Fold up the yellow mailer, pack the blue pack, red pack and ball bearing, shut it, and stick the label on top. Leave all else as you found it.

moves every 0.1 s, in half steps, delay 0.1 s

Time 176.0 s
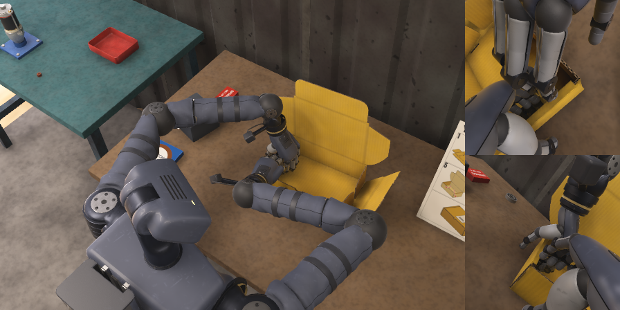C549 R489818499512595531538467586069t515505624i522591625m504588625r488589621l473590609e544770423 L497829522472593525431462562034t515477625i521426625m504429625r488430621l472427609e418771520

Ri499473498 L501498504500500498500
Ri499472498 L502492502499498496500i500503500e493488503
L502490502i500503500
Ri499472498 L501492504i500503500
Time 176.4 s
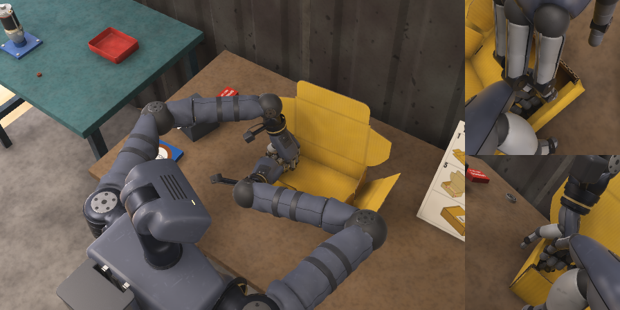C549 R489818499512594531538467586069t515505624i521590625m504588625r488589621l473590609e544770423 L497828521473593525430463561032t515477625i521429626m504430625r488430621l472427609e417770520

hold
Li500503499
Ri500471498
Li500504499
R498536498t500504500i500480499m500496500r500496500l500497500 L501502504t500504499i500500499m500496500r500496500l500496500
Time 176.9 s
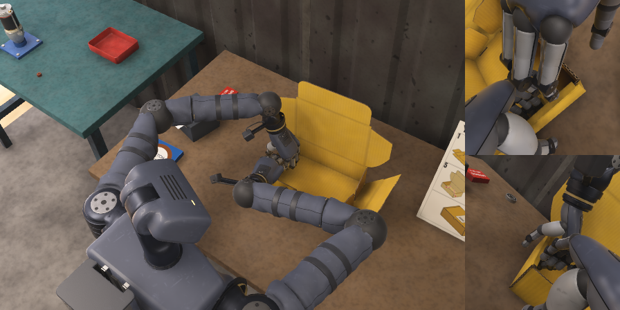C549 R489818499512594531538467586069t515505624i520589625m504588625r488589621l473590609e544770423 L497827521474593525430464561032t515477625i521429625m504430625r488430621l472427609e417769520

R500514500t500505500i501491500m500495500r500495500l500496500 Lt500512500i501490500m500488500r500488500l500488500
R504488501483498503500i501494500l500497500e502474500 Lt500518500i501481499m500483500r500482500l501485500
R513464498487494502500l499501499e513462486 Lt500514500i500482500e502498500
R526450488494488501500t500502500i500500501l499503498e529462464 L500496498i500491500
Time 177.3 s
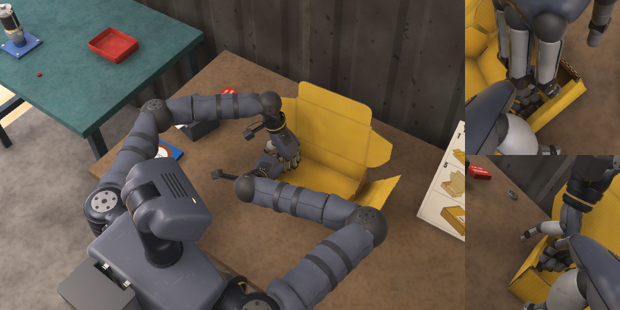C549 R490816499510596525538473588059t515510624i521584625m504584625r488584621l474582611e544767423 L497827522473593524430464561058t515490625i522416625m504416625r488416622l473414609e417769520

R559456474496474501500t500508500i500499500m500497500l499503498e556472420 L501468496l500499500
R593468465496462501500t499500500m500499500l499503499e576478377 L500438498i500501500
R608476460496456501500l499504499e574482355 L500426498l499499500
R606476460496454501500t500496500e552484363 L503428496500494500500l499499500
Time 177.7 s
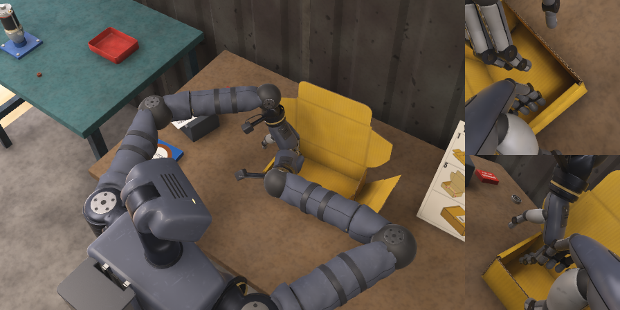C549 R505807493505597524517476595054t515513624i521583625m504582625r488584621l473582611e556761406 L497818522474593524430464561067t515494624i521411625m504412625r488411621l473411609e417765520

R598476462496458501500e533482382 L508454491497478495500l499498500
R591476467498462500500e516472405 L512482488493464491500l500499500
R588478471498464500500l499503499e509480422 L515496486492460488500
R586480470498464500500e506504442 L513500484494460489500
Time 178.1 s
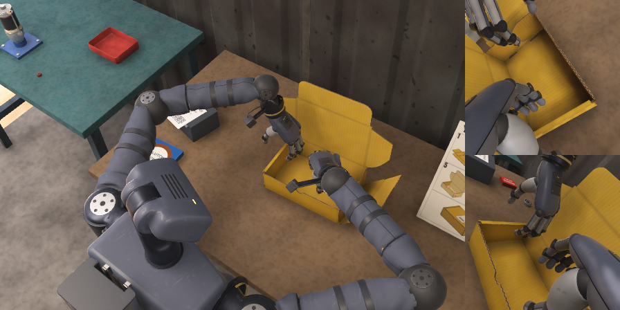C549 R526802485497598522487478597057t515511624i521583625m504583625r488584621l473584611e563756380 L499810519474595516418469548067t515494624i521412625m504412625r488411621l472410609e415761520

R585482468498464500500e508540457 L513500482494460489500
R591486465498462500500e507558473 L516500478496456487500
R600488461498458500500e504542489 L518502477496452485500
R605492457496456497500e501526504 L518502477497450483500
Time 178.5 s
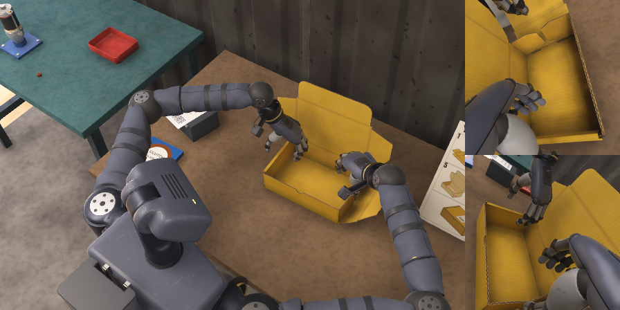C549 R546798477491598519461479590057t515510624i521583625m504583625r488584621l473583611e565762369 L503810515480598505404479519067t515494624i521412625m504412625r488411621l473410609e411760521

R605496457496456497500e499512518 L518502479499450484500
R603504459496456497500e498508534 L520504481501450484500
R603508459498458498500e497504550 L523502484501450484500
R594516460496464497500e494498558 L523502486502454486500
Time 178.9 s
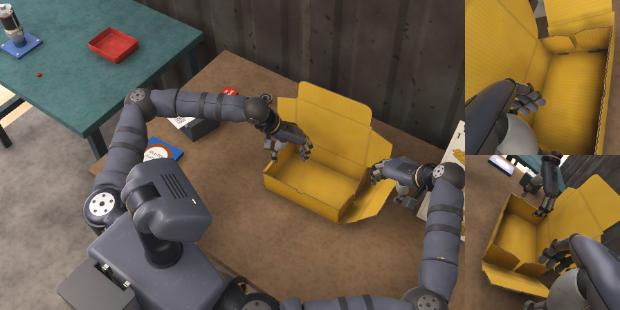C549 R569797467487598514434481572057t515510624i521583625m504583625r488584621l473583611e565766372 L507810510492600499402492481067t515494624i521412625m504412625r488411621l473410609e408759521

R585518464496468497500 L524502490504456487500
R561514474496476497500 L523512494504460489500
R526508488496488497500 L523530498504462490500
L516550499503472492500
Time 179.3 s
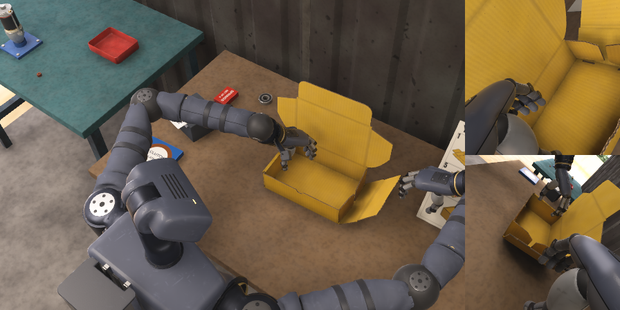C549 R585800460485598511420481557057t515510624i521583625m504583625r488584621l473583611e563766385 L513812508501600501413501451067t515494624i521412625m504412625r488411621l473410609e413758521

L507570497503486496500
L500576500
L500568502
L500552500
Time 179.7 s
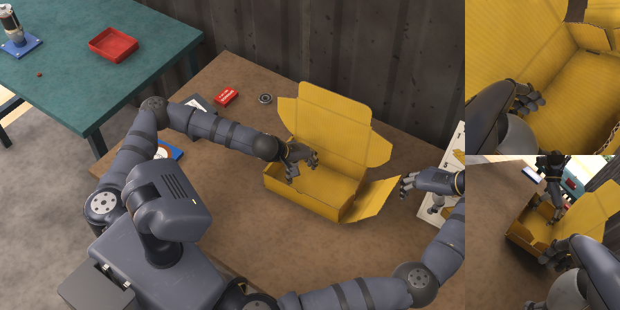C549 R585800460486598510420482557057t515510624i521583625m504583625r488584621l473583611e563766387 L515827508503600502418504442067t515494624i521412625m504412625r488411621l473410609e417766520

L500536498
L500528500e504508499
L498534500
L496540499
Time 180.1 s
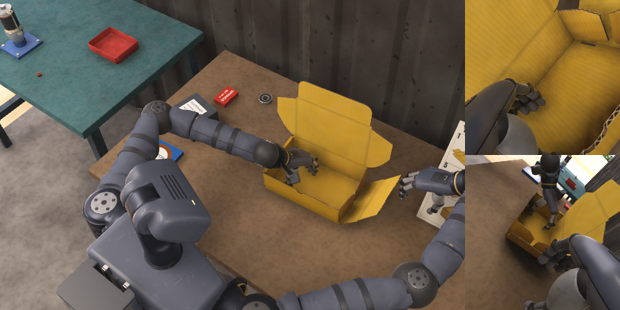C549 R585800460486598510420483557057t515510624i521583625m504583625r488584621l473583611e563766387 L515832508504600502418505443068t514496624i521412625m504412625r488411621l473410609e418770520

Lt502498501
Lt503498501
hold
Lt504498501
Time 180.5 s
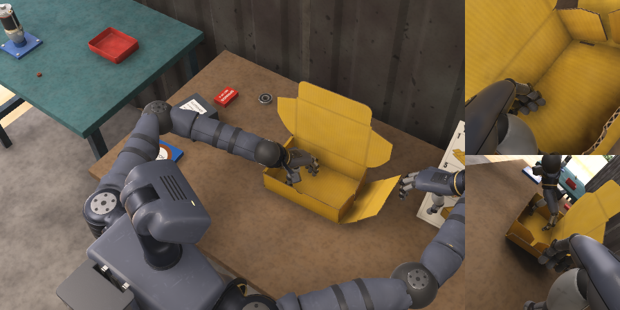C549 R585800459486598510420483557057t515510624i521583625m504583625r488584621l473583611e563766387 L515833508503600501418502443068t513495624i521412625m504412625r488411621l473410609e419769520

hold
Lt505498502
R503504507
Lt506498502
hold
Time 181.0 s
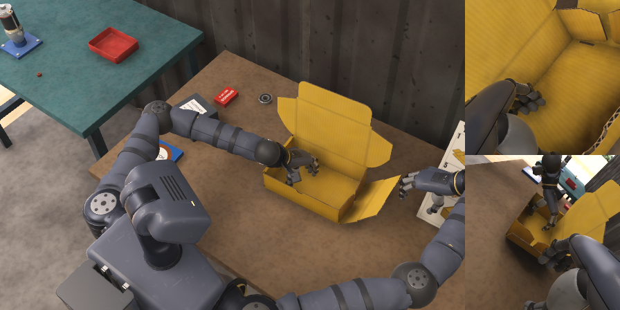C549 R585800460486598510420483557057t515510624i521583625m504583625r488584621l473583611e563766387 L515832508502600501418502443067t513495624i521412625m504412625r488411621l473410609e419769520

Lt506498501
Lt506498501
R503508505502500502500
R499528508506500511500 Lt507498500
R496550511513500520500
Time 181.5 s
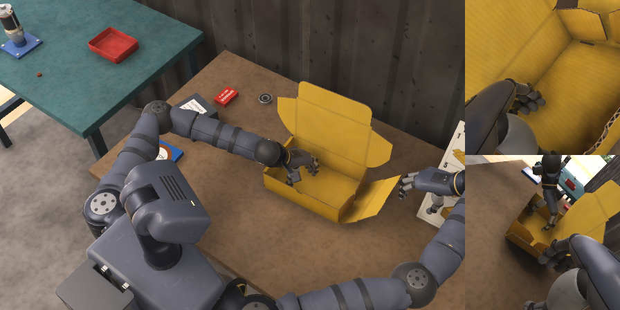C549 R585801460484598512420480557057t515510624i521583625m504583625r488584621l473583611e563767387 L515832508502600501418502443067t514495625i521412625m504412625r488411621l473410609e419769520

R494560513516500523500 Lt507498500
R491560515516500523500
R480546521514500523500
R471530527513500520500e493526505 Lt508498501
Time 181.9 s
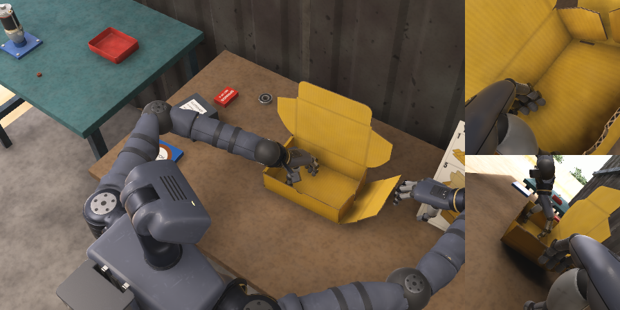C549 R581813463468592523425460553057t515510624i521583625m504583625r488584621l473583611e562776389 L515832508502600501418502443068t514495624i521412625m504412625r488411621l473410609e419769520

R464514532509500516500
R458504533508500512500 L496538499t508497501
R455500535507500509500e496530489
R455496535507500509500e497526495
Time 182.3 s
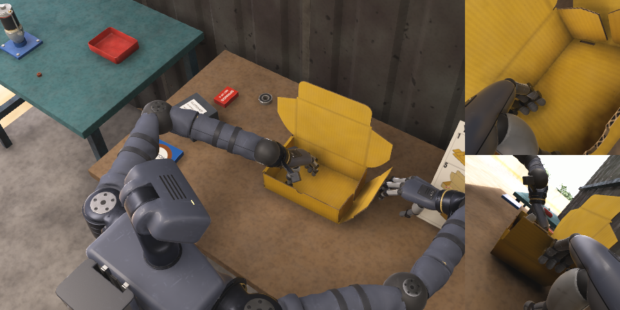C549 R572815470458586530430449550057t515510624i521583625m504583625r488584621l473583611e561782389 L515832508502600501418502443068t515495624i521412625m504412625r488411621l473410609e419769520

R455496537505500509500e494522497
R457498537505500509500e491526503
R457502535507500509500
R457506535507500509500m499501500
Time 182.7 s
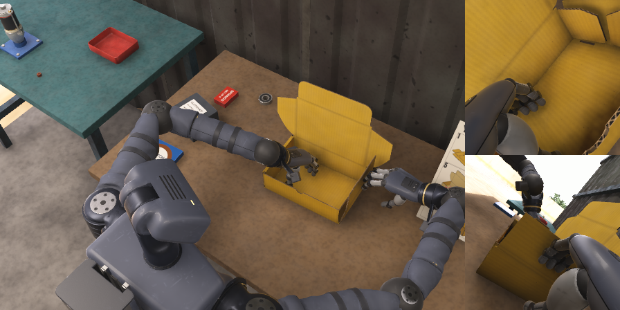C549 R561813477453581533433442547057t515510624i521583625m504582625r488584621l473583611e560787389 L515832508502600501418502443068t515495624i521412625m504412625r488411621l473410609e419769520

R457512535505500507500
R455520535
R455526537497500495500i500502500
R457530535492500490500i500505501 Lt508496501
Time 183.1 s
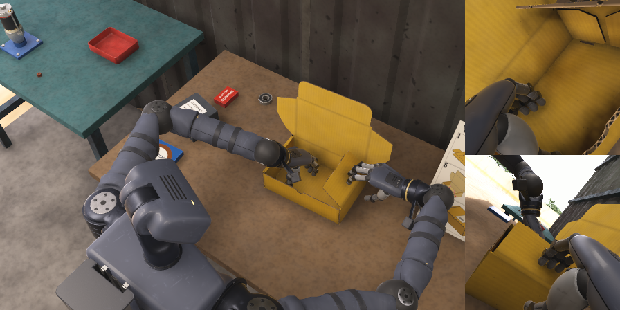C549 R552815484450579536436438545056t515510624i521580625m504583625r488584621l473583611e558792390 L515832508502600501418502443068t514495624i521412625m504412625r488411621l473410609e419769520

R469530525490500486500
R485526514490500486500i500501500m501500501 Lt508496502
R499516508493500491500i500499500
R501510504496500497500
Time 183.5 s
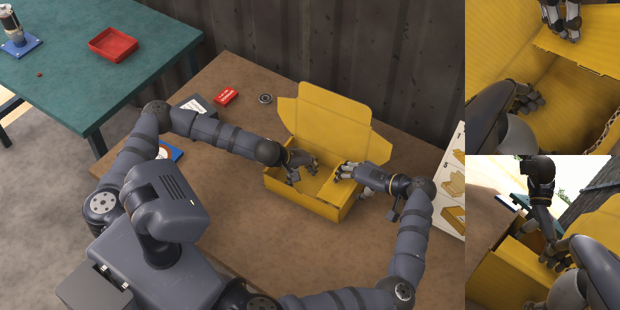C549 R546820488458585531430448549059t515510624i521584626m504584625r488584621l473583611e557792392 L515832508502600501418502443067t515495625i521412625m504412625r488411621l473410609e419769520

R503506505i500499500
Rt500501500m500499500 Lt508496500
hold
R504506503498500498500t500508500i500496500m500498500r500496500l500504498
R503510505493500491500r500494500l500497498e506484503
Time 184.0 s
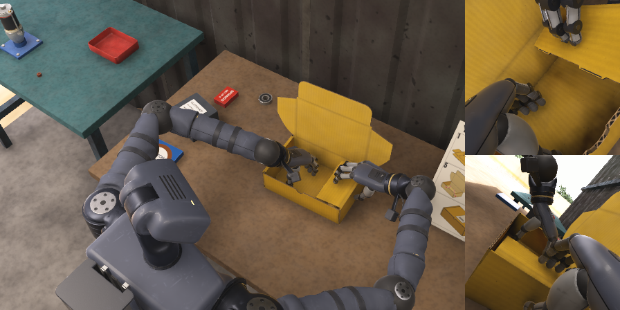C549 R546820488458586530430448549058t515510624i521583626m504584625r488584621l473583611e557792393 L515832508502600501418502443067t515495625i521412625m504412625r488411621l473410609e419769520

R503516507487500483500m500497500
R501518506485500481500t500506499i500495499m500496499r500496500l499496498
R501518506485500481500t500505499i499494499m500495499r500497500l499498499
R501520504487500481500t500505500r500497500l500498500
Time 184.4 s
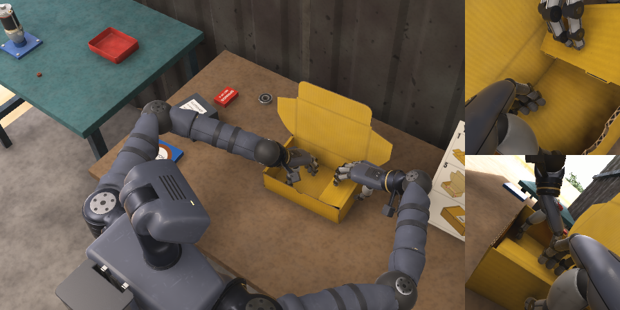C549 R546822488467592523425460553051t515515624i521581625m504582625r488578621l473579609e558788394 L515832508502600501418502443067t515494625i521412625m504412625r488411621l473410609e419769520

R503520505487502481500t500505500i500495500m500496500r500497500l500497500
R504520503487500483500t500505500r500497500
R504518503489500484500t500505499i500496500m500497500r500499500l500497500
R506518503488500486500i500496500m500497500r500499500l500497500 Lt508497500
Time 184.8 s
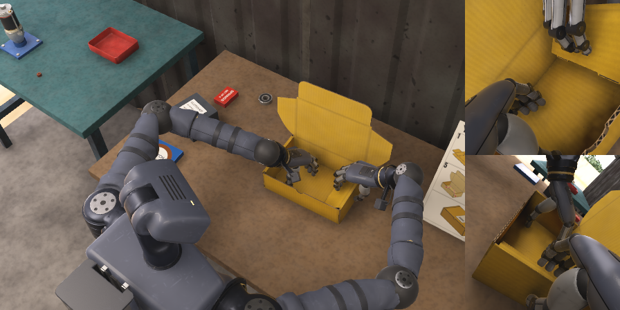C549 R546825488481597514421476556042t515520624i521576625m504577625r488575621l473576609e558785395 L515832508502600501418502443067t515494625i521412625m504412625r488411621l473410609e419769520

R506516503488500486500t500504500i500496500r500499500l500497500
R506514501490500486500t500503500i500496500m500497500
R506512501490500486500t500503500l500498500
R506510501490500486500t500504500i500497500l500497500e501480508 Lt508496501
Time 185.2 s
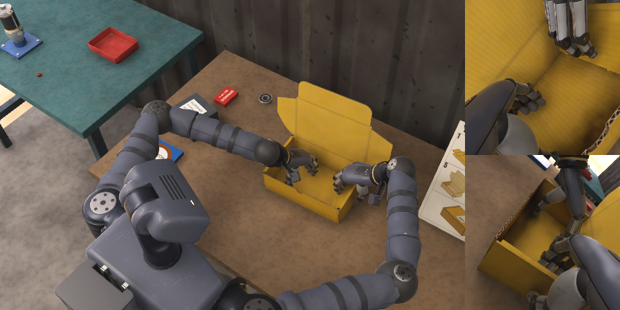C549 R547828488492599506419490557035t515523624i521573625m505574625r488574621l473573609e558782397 L515833508502600501418502443067t515495624i521412625m504412625r488411621l473410609e419769520

R506510501490500488500t500504500i500497500m500498500
R508508499492500488500i500497500l500498500
R508508499493500491500t500503499i500496499m500497500l500498500
Rl500498500
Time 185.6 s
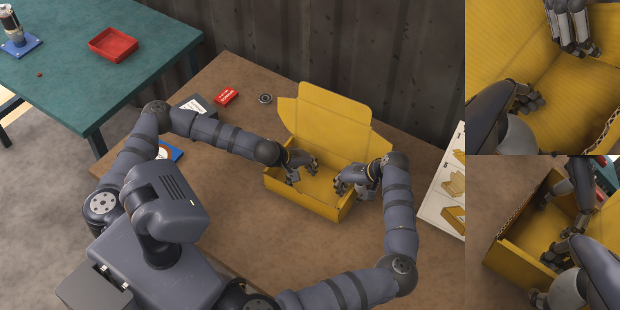C549 R548829487502600499418502558029t516528624i521571625m505572625r488573621l472570609e558779399 L515833508502600500418502443067t515495624i521412625m504412625r488411621l473410609e418769520

Rt500503499i500496499m500497500r500499500l500498500 Lt508496502
R504504503t500503500i500495500 L504504503500500500500
Rt500504500
Rt500505499i500495500m500497500r500499500l500499500 Lt501500500
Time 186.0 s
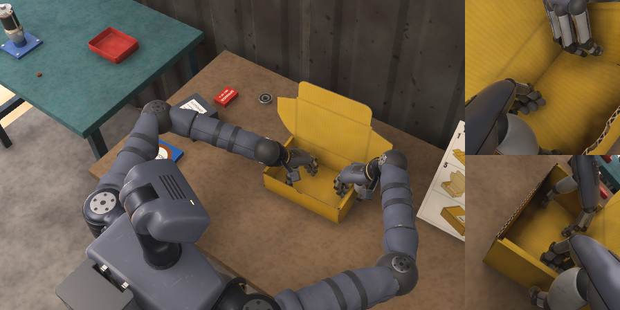C549 R548829487504600498418504558025t516530623i521570625m505570625r488573621l472568609e558778399 L515832508500600499418500443065t519493625i521412625m504412625r488411621l473410609e419769520

Rt500508498i499494499m500496500r500499500l500498500 Lt496501499
Rt500509497i499492498m500495499r500499500 Lt495502499
Rt501510497i499491498r500499500l500498500 Lt494503499
R502506498t501511497m500495499r500498500 Lt494503499
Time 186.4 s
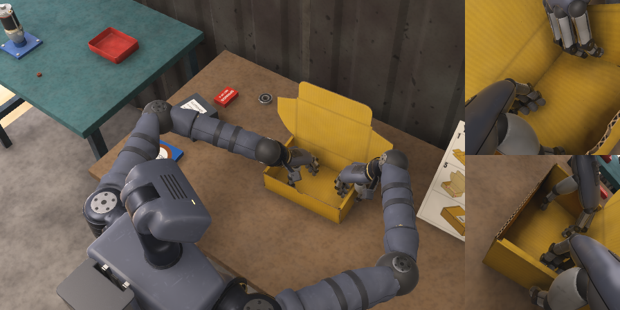C549 R549829487503600498418504558024t516531623i521569625m505570625r488572621l472567609e558778399 L516832508502600500418502443065t520492625i521412625m504412625r488411621l473410609e419769520

R503506496498500498500t501512497i500491498 Lt494502499
R505506497495500495500t501513496i500490498m500494499r500498500 Lt495502500
R505506497493500493500t502514496m500494498r500498500 Lt495502500
R502508498495500493500t502514495i500489497m500493498
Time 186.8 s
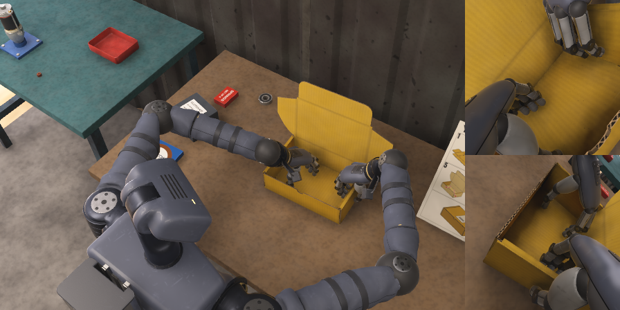C549 R549829487505600497418506558022t515532623i521569625m504570625r488570621l472566609e558778400 L516832508502600500418502443067t516494624i521412625m504412625r488411621l473410609e419769520

R502508498497500495500t502515495i500488497r500498500
Rt502517494r500498500 Lt496501500
hold
Rt502519493i499487497m500493498r500498499
hold
Rt502521492i499486497m500492498r500497499
Rt503522491i500486496r500498500
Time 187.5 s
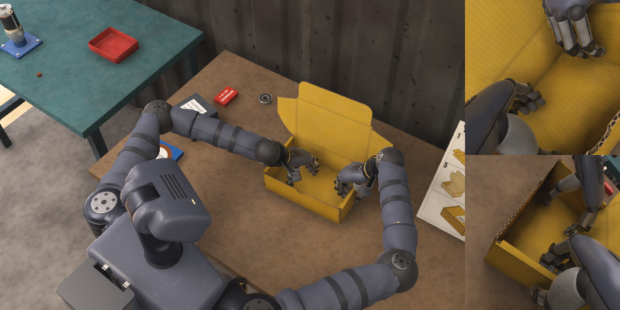C549 R549829487508600495419509557021t515532623i521568625m504569625r488568621l472566609e558777400 L516832508502600500418502443068t515495624i521412625m504412625r488411621l473410609e419769520

hold
Rt503524490i500484495m500491497
hold
Rt503526489i499484495r500497499
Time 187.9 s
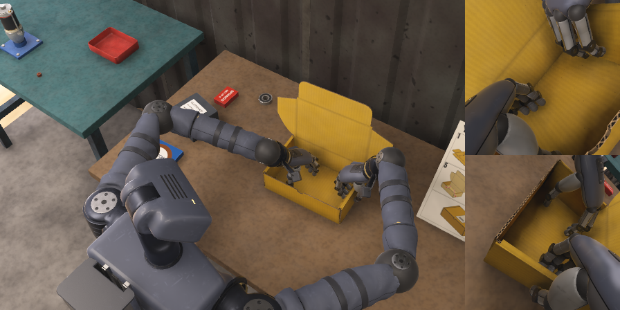C549 R549829487507600495419509557021t515532623i521568625m504569625r488568621l472566609e558777400 L516832508502600500418502443068t515495624i521412625m504412625r488411621l473410609e419769520

hold
Rt504527488i499483495m500491497r500497499
Rt504528487
Rt504530486i499481494m500489497l500498500
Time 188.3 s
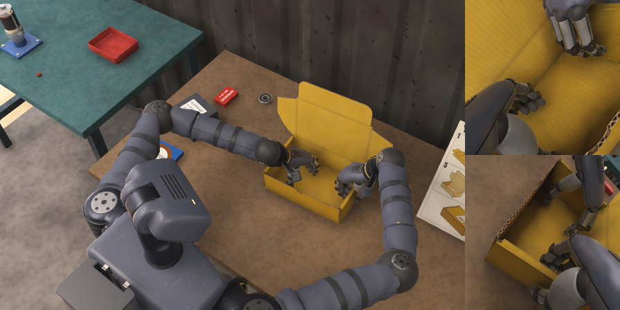C549 R549829486508600495419509557018t515534623i521566624m504567624r487567621l472566609e558777400 L516832508502600500418502443068t514495624i521412625m504412625r488411621l473410609e419769520

hold
Rt504531486i500481494r500497500 Lt498500499
Rt505531485i500481494m501491498l500498500
Rt505530485i500481494m501491498r500497500l500498500 Lt499500500
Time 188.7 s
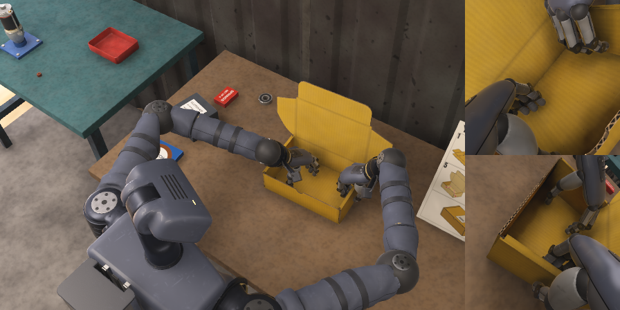C549 R550830486508600494419510557004t515542620i521560623m504561623r487564621l472564609e558777400 L516833508502600500418502443069t512496624i521412625m504412625r488411621l473410609e419769520

Ri499481493m501491497r500497499l500497500 Lt501499500
Rt504528485i499480492m500490496r500497499l500497500 Lt501498501
Rt505529484i499479491m500489496r500497499l500497500 Lt502498501
Rt505530483
hold
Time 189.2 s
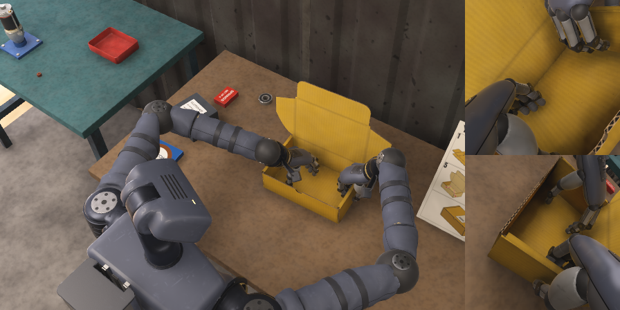C549 R549830486508600494419510557004t515541621i520559624m504560624r487561620l472560609e558777400 L516832508502600500418502443068t513496624i521412625m504412625r488411621l473410609e419769520

Ri500480492l501498500 Lt502498500
Lt503497500
hold
hold
Lt503497500
hold
Lt504497501
hold
Lt504496501
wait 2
R499510504m501490495r500499500l500498499 L502474500t504496500
R500514502 L502444502t505496500
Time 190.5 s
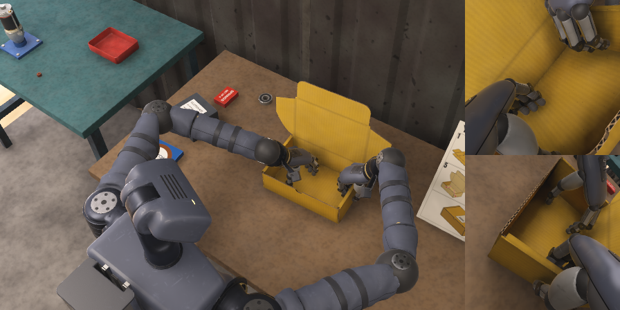C549 R549829486508599494419510557004t515541621i518559624m504560624r487561620l472559610e558777400 L515832508502600500418502443068t514495625i521412625m504412625r488411621l473410609e418769520

R500514502 L501426504t500501500
L502428502t498503500e496458499
L504430503t497503500e498458498
L504430501e501462496
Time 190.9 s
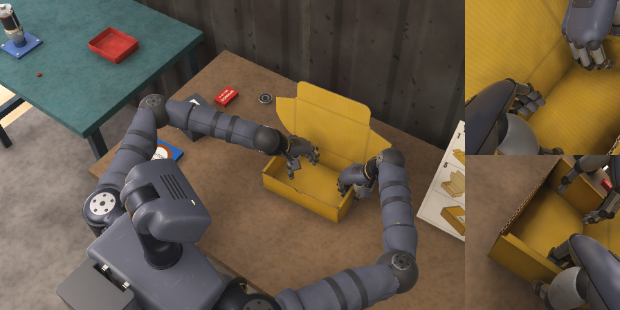C549 R549830486508600495419510557004t515540621i519559624m504559624r487561620l472559609e558777400 L515818508502600501418502443066t517493625i521412625m504412625r488411621l473410609e417762520

L510436490500498500500e507462493
L517444471503496496500
L531466438505494493500
L542490412508492489500
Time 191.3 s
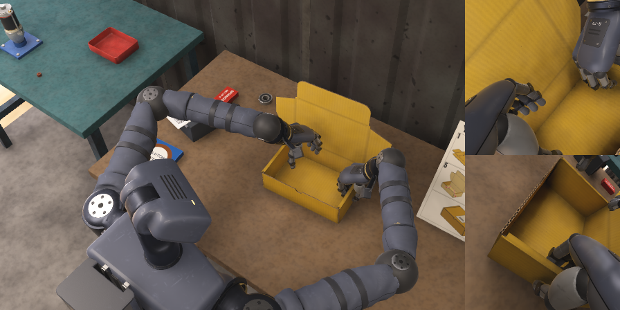C549 R549830486508600495418510557004t515540621i519559624m504559624r487561620l472559609e558777400 L517804505504600502419504442067t515494625i521412625m504412625r488411621l473410609e419754518

L546502398510490488500
L546506398512488488500e589492457
L546510398512488488500e592494447
Rt505530484m500490495l500499500 L545516406510490488500e587500442
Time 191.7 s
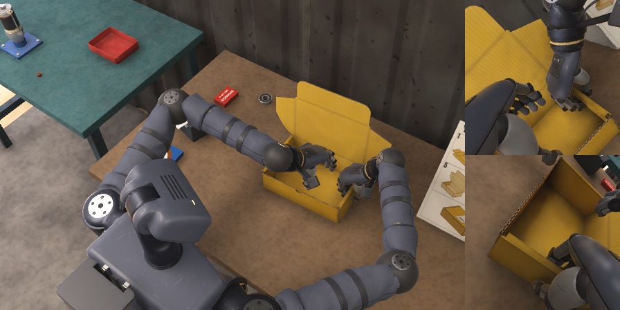C549 R549830486508600495418510557004t515540621i519559624m504559624r487561620l472559609e558777400 L527802484512599510424516437067t515494625i521412625m504412625r488411621l473410609e436752511

L528524444505494493500
L509528483
L499520504
hold
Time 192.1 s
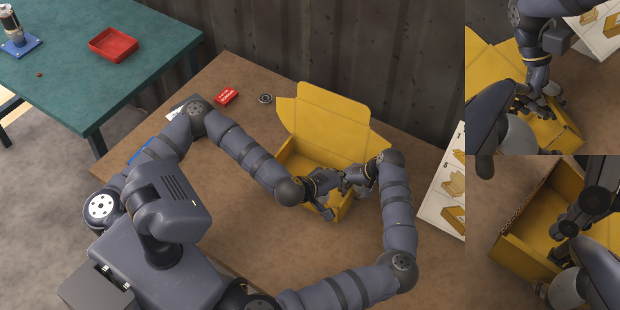C549 R549830486508600495418510557004t515540622i518559624m503559624r487561620l471559609e558777400 L533807471517597516429523434067t515494625i521412625m504412625r488411621l473410609e448754503

L502502502
hold
L500506502
L498530500504500501500
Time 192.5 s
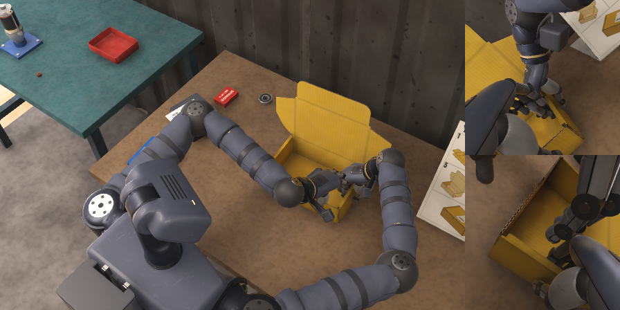C549 R549830486508600495418510557004t515540622i518559624m503559624r487560620l471559609e558777400 L533808471517597515429523434067t515494625i521412625m504412625r488411621l473410609e448754503

L496552497506502501500
L498546498
R500514502498502498500 L500530498
R500514502495502495500 L498520500
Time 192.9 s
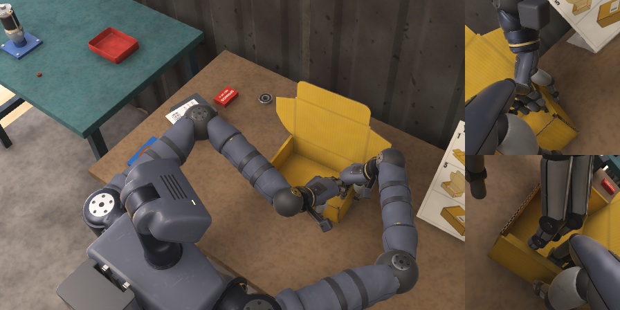C549 R549830486508600495418510557004t515540622i518559624m503559624r487560620l471559609e558777400 L532815470517597518428525435067t515494625i521412625m504412625r488411621l473410609e450758502

R499514504492500490500 L498520500e502502498
R499514504490500488500 L498524500i500502501
R499514504490500486500 L500528502i500504501
R499514504488500486500 L502530502i500506501
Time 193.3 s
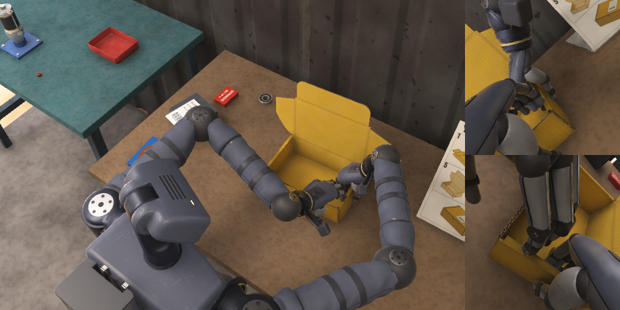C549 R549830486514598490420517557004t515540622i518559624m503559624r487560620l471558609e557775402 L531817469519596519428527436069t515494625i521408625m504412625r488411621l473410609e450759502

R499514504488500486500 L501532504i500507501
R499514504489500484500i502480491r501498500l501500500 L501534504i501508501
R501514504488502486500 L501534504i501510502
R502514502491500492500i499483493 Li502511502
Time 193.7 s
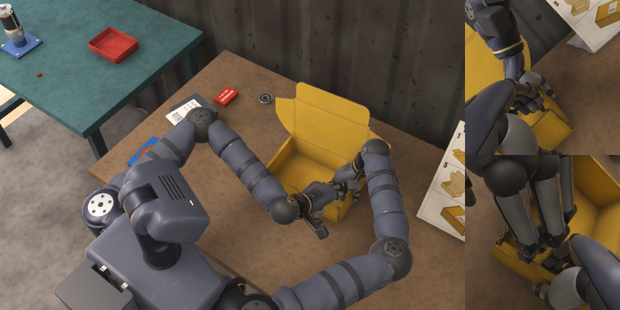C549 R549830486526595483422531555005t515539622i521558624m503559623r487560620l472558609e555773406 L531818469521596520429530436070t515495625i520406624m504412625r488411621l473410609e450760502

Rt504534482i493492497r500498500l500499500 Li502512502
Li502514501
Rt506533482i497486494 Li502515501
Ri497484493r500497499l500501500 Li502516501
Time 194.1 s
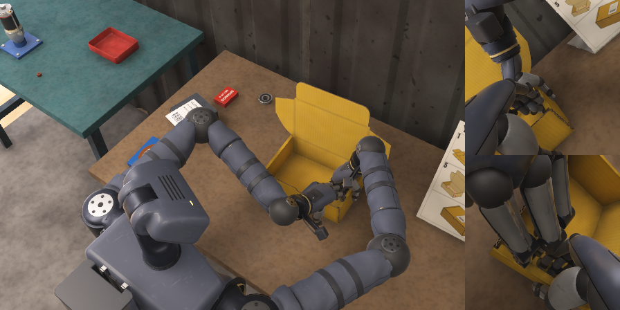C549 R549830486529594481423535554006t514539622i523559625m503560623r488559621l472557609e555772408 L531818469522595521429530436070t515495625i520406625m504412625r488411621l473410609e451760502

L501532504494500513500i502517501
Li502517501
Li502518501
Rt505525488i499487495m501492497l500499500 Li502519501
Rt502509497i500496499m500497499r500499500 Li502520501
Rt500499500i500501500m500501500r500501500l500501500 Li502521500
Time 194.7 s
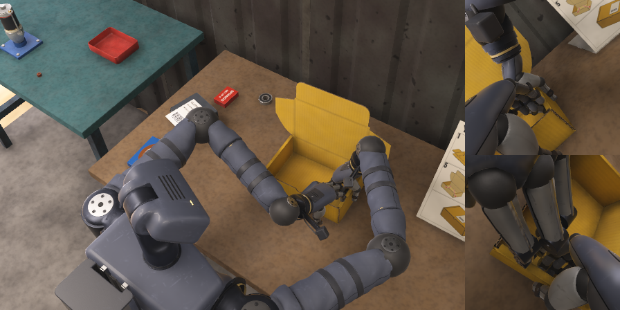C549 R549830486529594481423535554006t514538622i522558624m503560623r488559620l472558609e555772408 L531818469522595521430531436069t515495625i521407625m504412625r488411621l473410609e451760502

Rt500498500i500502500m500503500r500503500l500503500
Rt500498500i500504500m500504500r500504500l500505500 Li501522500
Rt500497500i500504500m500505500r500505500l500505500
Rt500488501i499510501m500508502r500508501l499512500 L498534502i499522499
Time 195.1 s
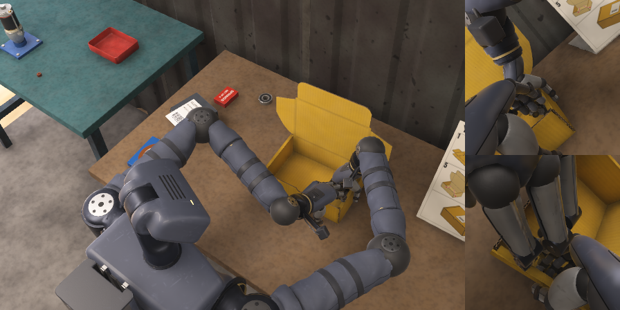C549 R549831486529594480423535554011t514535623i522561624m503562623r488561620l472560609e555772408 L532818469522595521430531436069t515495625i522409625m504412625r488411621l473410609e451760502

Rt501486501i499511501m500506502r500507501l500510500 Li499523499
Rt501490501i499506500r500505501l500508500
Rt501497501m501501501r500503500 Li500523499
R504502503i499500500m501501500 Li500524499
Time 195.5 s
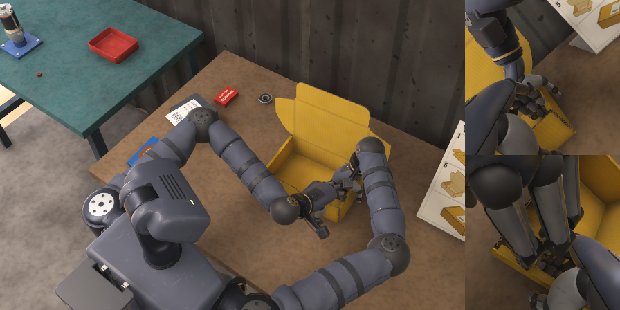C549 R549831486529594480424535554031t515523624i521570625m503569625r488569621l472571609e555772408 L532818470522595521430531436068t515495625i522410625m504412625r488411621l473410609e451760502

R502496502t500501500i500500501r500501500
R502490502502500500500 Li499525499
R502490500
R504492501
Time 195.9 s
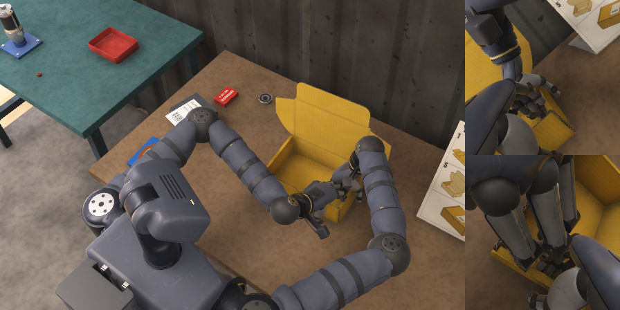C549 R549829486529594480424535554032t515524624i521570625m504570625r488571621l472572609e555772407 L532818470522595521430531436068t515495625i522410625m504412625r488411621l473410609e451760502

R504496503500500502500 Li500526499
hold
hold
Li500526498
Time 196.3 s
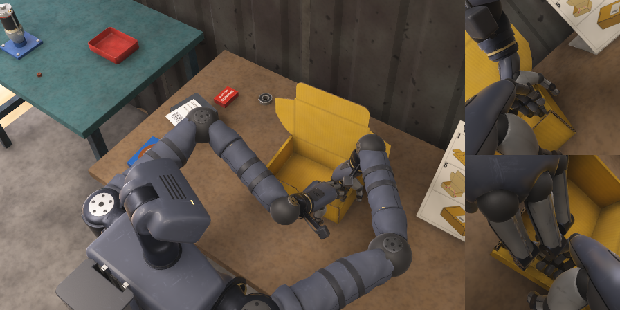C549 R548828486529594481423535554032t515523624i521570626m504570625r488571621l472572609e555771407 L532818470522595521430531436068t515495625i521410625m504412625r488411621l473410609e451760502

Li500527498
hold
hold
R504504501
Li499528498
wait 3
Rt500491500i500508500m500509500r500509500l500508500 L496506499t500498500i500509500m500501500r500503500l500502500
Rt500485500i500515500m500516500r500514500l500516500 L494476501494502513500t500488500m500503500
